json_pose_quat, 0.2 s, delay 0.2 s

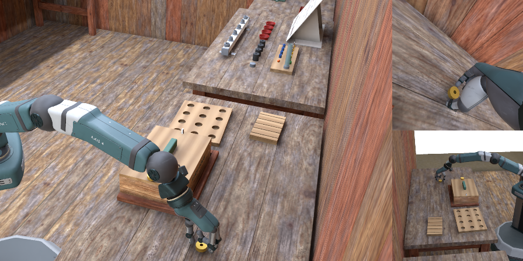R 550 -600 19, 0 0 -100, 62 -79 0, 25, tips 15 19 124, 15 75 125, 6 43 75. Base. Camera 197 -1298 858, 35 77 -54, 92 -38 6
{"arm": {"position": [0.550, -0.600, 0.019], "rotation": [0.001, 0.945, 0.327, 0.000], "gripper": 0.025, "thumb": [0.015, 0.019, 0.124], "index": [0.015, 0.075, 0.125], "middle": [0.006, 0.043, 0.075]}, "base": [0.000, 0.000, 0.000]}

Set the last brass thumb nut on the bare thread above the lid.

{"arm": {"rotation": [0.001, 0.945, 0.326, -0.001], "gripper": 0.017, "thumb": [0.015, 0.024, 0.124], "index": [0.015, 0.070, 0.125]}}
